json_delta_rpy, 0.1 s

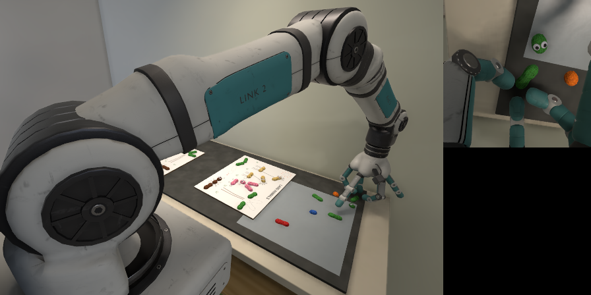R 722 -242 24, -1 0 -100, 66 75 0, 21, tips 0 -18 133, 113 -37 129, 11 15 133, -11 15 133, -112 -37 130. Base. Camera -16 -209 453, 74 51 -43, 58 -81 3

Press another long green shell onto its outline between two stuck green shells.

{}
